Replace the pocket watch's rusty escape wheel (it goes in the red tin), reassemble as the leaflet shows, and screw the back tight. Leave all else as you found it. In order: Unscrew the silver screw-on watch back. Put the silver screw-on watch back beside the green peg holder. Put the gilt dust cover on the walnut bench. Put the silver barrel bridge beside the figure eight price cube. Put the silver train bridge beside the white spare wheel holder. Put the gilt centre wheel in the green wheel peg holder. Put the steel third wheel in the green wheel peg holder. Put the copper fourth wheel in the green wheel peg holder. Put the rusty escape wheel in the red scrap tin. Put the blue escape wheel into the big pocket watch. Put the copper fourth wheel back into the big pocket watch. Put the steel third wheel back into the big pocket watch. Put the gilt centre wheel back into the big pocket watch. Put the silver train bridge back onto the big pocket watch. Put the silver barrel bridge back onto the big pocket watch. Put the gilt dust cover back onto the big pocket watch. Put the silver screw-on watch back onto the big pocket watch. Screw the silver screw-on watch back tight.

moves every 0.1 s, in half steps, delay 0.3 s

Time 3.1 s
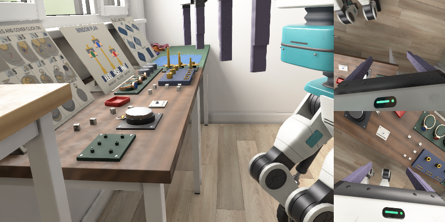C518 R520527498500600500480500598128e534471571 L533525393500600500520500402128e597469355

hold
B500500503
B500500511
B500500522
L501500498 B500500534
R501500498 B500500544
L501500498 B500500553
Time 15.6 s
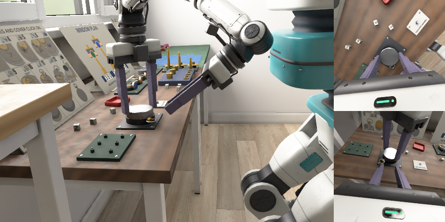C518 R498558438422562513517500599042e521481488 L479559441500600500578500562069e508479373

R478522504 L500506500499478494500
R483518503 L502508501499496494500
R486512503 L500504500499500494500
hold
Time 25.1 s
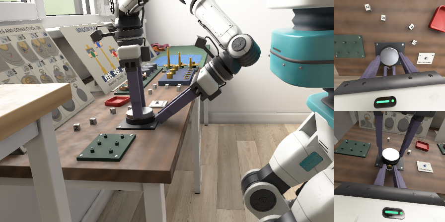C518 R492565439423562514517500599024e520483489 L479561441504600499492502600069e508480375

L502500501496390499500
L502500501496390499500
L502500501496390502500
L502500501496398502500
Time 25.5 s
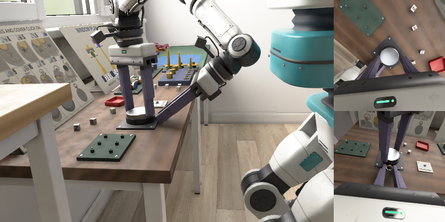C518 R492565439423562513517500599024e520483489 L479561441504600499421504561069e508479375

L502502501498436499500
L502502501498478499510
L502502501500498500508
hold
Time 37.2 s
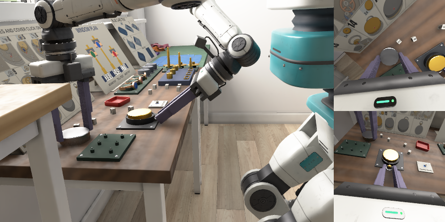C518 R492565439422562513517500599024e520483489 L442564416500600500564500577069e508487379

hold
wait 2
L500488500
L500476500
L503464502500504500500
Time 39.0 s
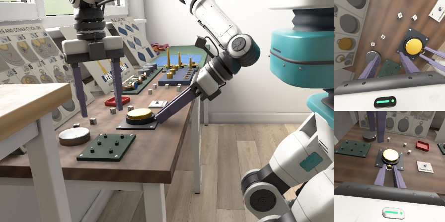C518 R492565439422562513517500599024e520483489 L459555427502600499592499539074e508480372

L542500531501536496500
L540500530499534497500
L539500529501530498500
L532502524501526498500
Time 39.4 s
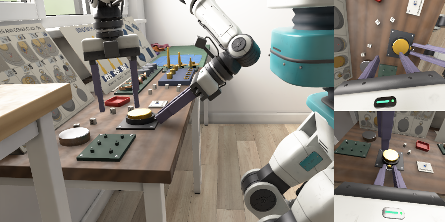C518 R492565439422562513517500599024e520483489 L469555434503600500599497513074e508480372

L525506517501520498500
L515512510501512498500
L507516504
hold
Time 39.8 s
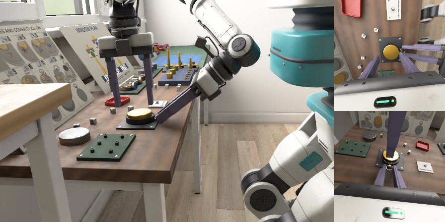C518 R492565439422562513517500599024e520483489 L477555440504600499599496489074e508480374

L500504500500500500500
hold
hold
hold
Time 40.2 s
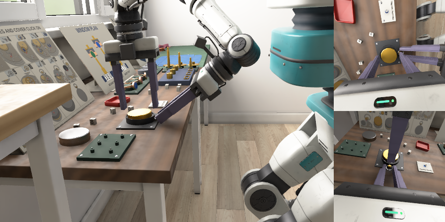C518 R492565439422562513517500599024e520483489 L479558441504600499599496483074e508481374

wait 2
L498508499
L498518499
L498520499
L500516500
hold
L500502500
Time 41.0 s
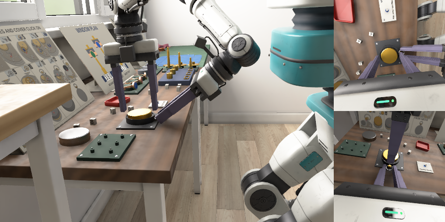C518 R492565439422562513517500599024e520483489 L479560441504600499599496483074e508482374

L500500500500500500479
hold
hold
hold
hold
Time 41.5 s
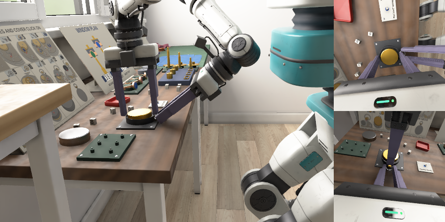C518 R492565439422562513517500599024e520483489 L479562441504600499599496483074e508483374

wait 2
L500492500
L500484500
L500480500
L498484499
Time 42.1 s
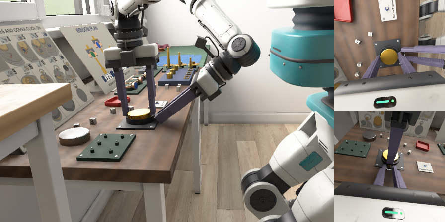C518 R492565439422562513517500599024e520483489 L479562441504600499599496483063e508483374

hold
L500498500
hold
hold
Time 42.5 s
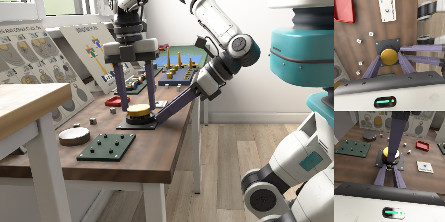C518 R492565439422562513517500599024e520483489 L479559441504600499599496483063e508482374

hold
L503492492500506500500
L504486483500512500500
L507490468502522501500
L512496457502530501500
L515500450502534501500
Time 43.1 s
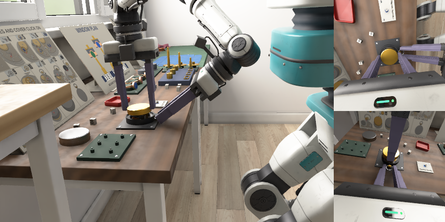C518 R492565439422562513517500599024e520483489 L479558440504600499598496482063e508481373

L515500450500536500500
L515500450500536500500
L514500447500536500500
L514500447500536500500
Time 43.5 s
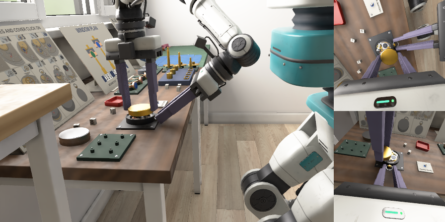C518 R492565439422562513517500599024e520483489 L481557432503600500592497462063e510480364

L515500450500536500500
L515500450500536500500
L516500448500536500500
L516500448502536501500e530494453
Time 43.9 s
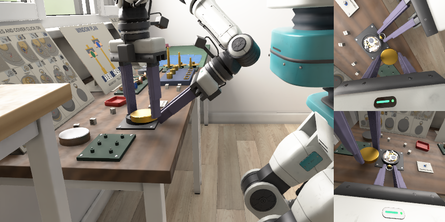C518 R492565439422562513517500599024e520483489 L484557420502600500578498438063e514480353

Re498504503 L515500450502534501500e531494454
L514500451500534500500e530498460
L513504456498532499500e527500467
L509516465499524502500
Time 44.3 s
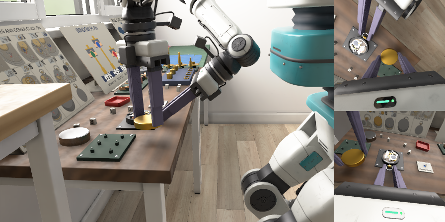C518 R492565439422562513517500599024e520482489 L487556409501600500558499419063e520480342

L507532476499516502500
L502532489
L501530496
L500522500
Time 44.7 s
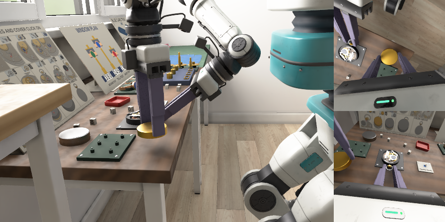C518 R492565439422561513517500599024e520484489 L489558399500600500538500408063e526480334

L500516500
hold
L500502500500500500511
hold
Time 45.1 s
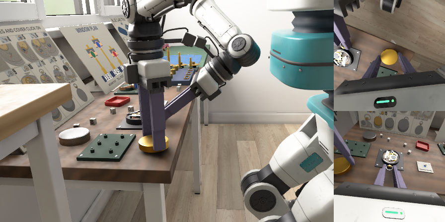C518 R492565439422562513517500599024e520484489 L490565398500600500535500406063e526482334

hold
hold
hold
hold
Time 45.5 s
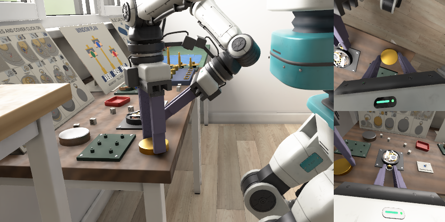C518 R492565439422562513517500599024e520484489 L490566398500600500535500406063e526483334

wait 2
L500488500
L499474502
L499462504
L499458512500500500478
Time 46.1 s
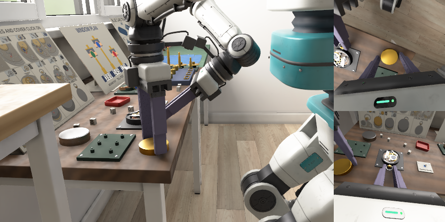C518 R492565439422562513517500599024e520484489 L490565398500600500535500406074e526483334

L494466537501496498500
L490478568499494497500
L487488588499494497500
L487496595499492497500
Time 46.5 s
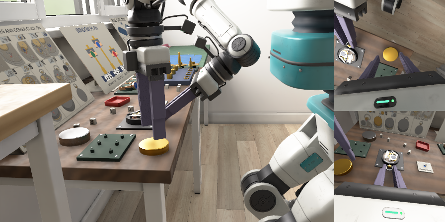C518 R492565439422562513517500599024e520484489 L489557400500600500535500406074e526480334

L487502598499490497500e453496587
L484502598499492497500
L485500594501492498500
L488500586501492498500
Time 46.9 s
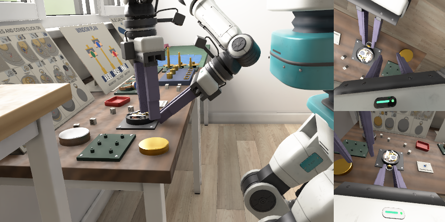C518 R492565439422562513517500599024e520484489 L487555419503600499541498409052e516479348

L491506571500494500500
L493512553500496500500
L495518528
L497518508
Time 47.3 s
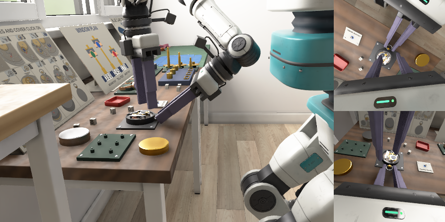C518 R492565439422562513517500599024e520484489 L485555439505600499546497411052e509480368

L500512500502500501500
hold
hold
hold
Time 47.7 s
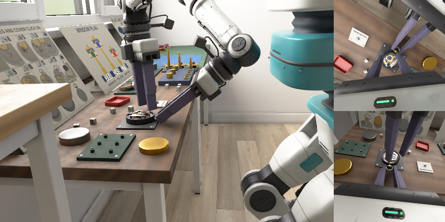C518 R492565439422562513517500599024e520484489 L484559444505600499547497412052e508482376

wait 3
L500508500499498502500
L499514502497496501500
L499516502
L500512500
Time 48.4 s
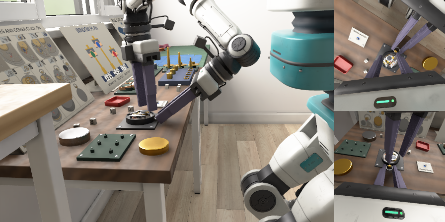C518 R492565439422562513517500599024e520484490 L484559444505600499547497412052e508482375

hold
hold
hold
L500500500500500500486
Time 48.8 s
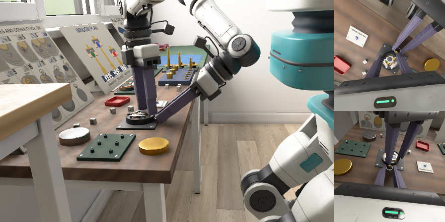C518 R492565439422562513517500599024e520484489 L484562444504600498549496413052e508483376

hold
hold
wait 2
L500500500
L500496500
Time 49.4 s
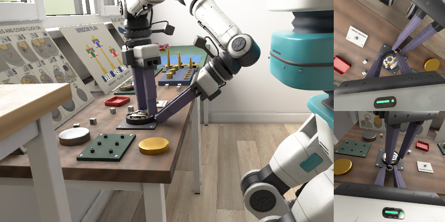C518 R492565439422562513517500599024e520484489 L484562444504600498549496413046e508483376

L500490500
L500488500500500500504
L500494500
hold
hold
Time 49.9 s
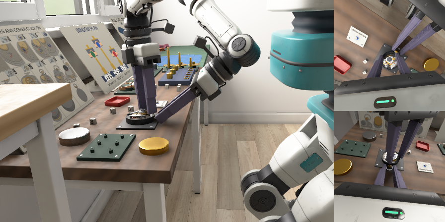C518 R492565439422562513517500599024e520484489 L484561444504600498549496413045e508483376

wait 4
L498482499
L493466500500498500500
L464470507501488503500
L435486514501476503500
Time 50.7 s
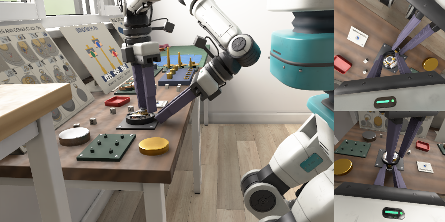C518 R492565439422562513517500599024e520484489 L484560444504600498549496413045e508483376

L417494519501470503500
L410500519501468506500
L416506518500470507500
L428512514500474507500
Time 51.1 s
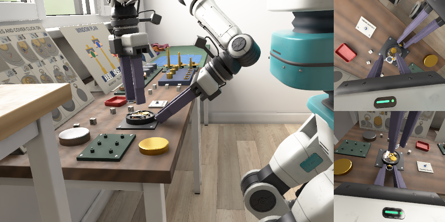C518 R492565439422562513517500599024e520484489 L474555446504600499559497420045e507480380

L449524511501482506500
L467536506501490503500
L483542503501496503500
L494538501501498503500
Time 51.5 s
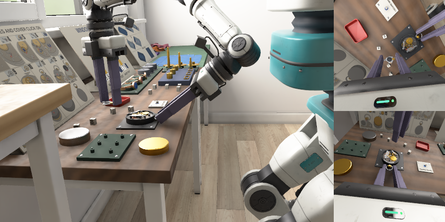C518 R492565439422562513517500599024e520484489 L458556450501600500575499434045e508483394

L498528499
L500518500
L500516500
L500514500
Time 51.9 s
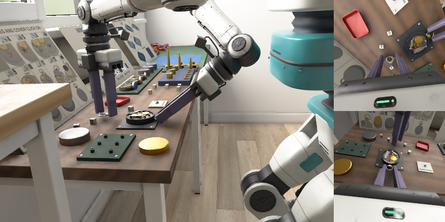C518 R492565439422562513517500599024e520484489 L455565451500600500577500436045e509488400

L500508500
L500502500500500500510
L500502500500500500507
hold
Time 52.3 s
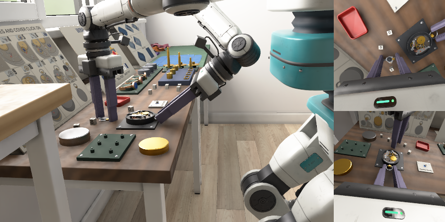C518 R492565439422562513517500599024e520484489 L455568451500600500577500436045e509490400

hold
hold
hold
hold
hold
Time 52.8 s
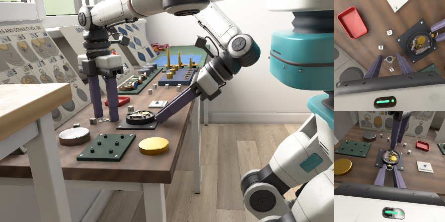C518 R492565439422562513517500599024e520484489 L454568451500600500577500436056e509490400

L503482499
L507460497500496500500
L518446488500490500500
L533450479499482497500
L547466469498472496500
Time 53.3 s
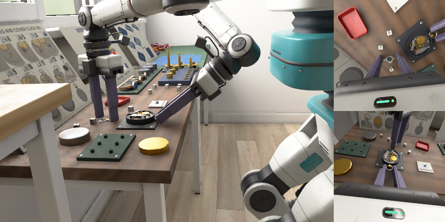C518 R492565439422562513517500599024e520484489 L455566451500600500577500436052e509489400

L562482462498466496500
L566494460498464496500
L563500461498464496500e505482438
L555506469499470494500e506488451
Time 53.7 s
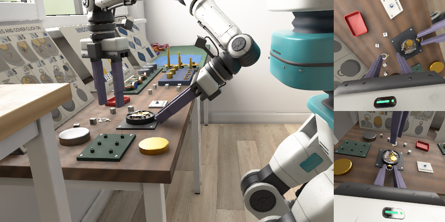C518 R492565439422562513517500599024e520484490 L461556447501600499585499447052e507482388

L543510476499478494500e506502463
L525516485498488496500e503510481
L509520494498494499500e501510496
L501514498e500506500
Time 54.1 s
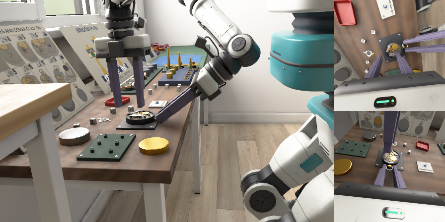C518 R492565439422562513517500599024e520484490 L474556438503600499596497470052e508479373

Le500502500
L500500500
hold
hold
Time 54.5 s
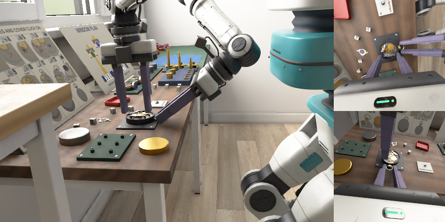C518 R492565439422562513517500599024e520484489 L478559436504600498597496477052e508481371

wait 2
L502508501
L502514501
L502514501
L500510500
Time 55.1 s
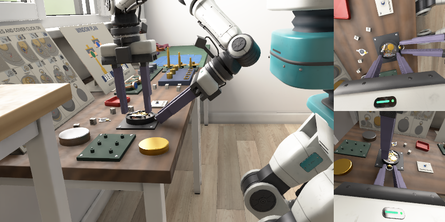C518 R492565439422562513517500599024e520484489 L478559436504600498597496477052e508481371

L500506500
hold
hold
L500500500500502500486
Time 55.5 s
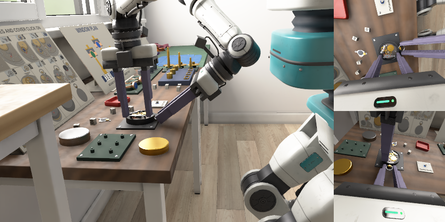C518 R492565439422562513517500599024e520484489 L478562436504600498597496477052e508482371

hold
hold
hold
L500498500
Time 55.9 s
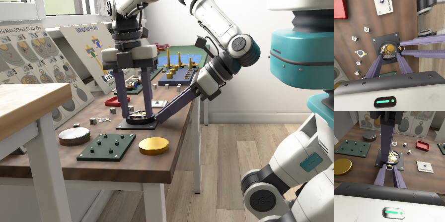C518 R492565439422562513517500599024e520484489 L478562436504600498597496476052e508482371

L500494500
L499488502
L499488502
hold
hold
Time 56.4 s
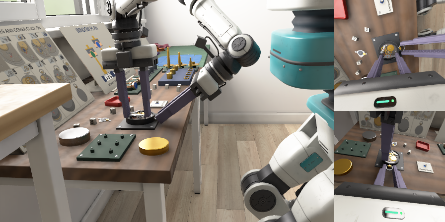C518 R492565439422562513517500599024e520484489 L478562436504600498597496476045e508482371

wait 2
L502482501
L503466509500498500500
L514470541502496501500
L524488572501494503500
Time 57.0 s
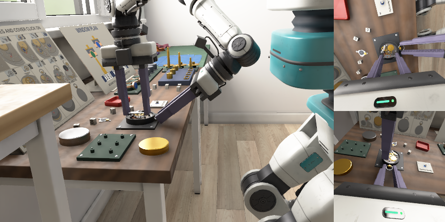C518 R492565439422562513517500599024e520484489 L478561436504600498597496476045e508481371

L528498587499494504500
L528504587502492504500
L525514570504494505500
L517526550502496504500
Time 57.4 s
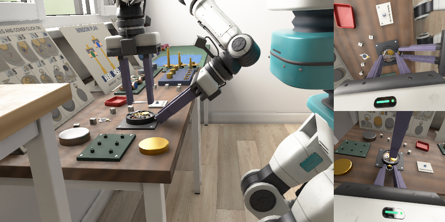C518 R492565439422562513517500599024e520484489 L481555445503600499598497478045e508479377

L510538528
L504544512
L501536503
L498526499
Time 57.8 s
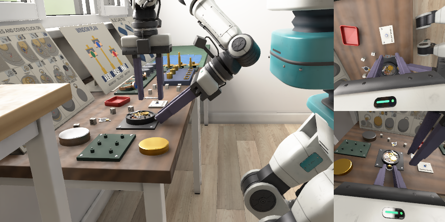C518 R492565439422562513517500599024e520484489 L486558460500600499599500483045e507481389

L498518499
L500514500
L500510500
L500504500500500500510
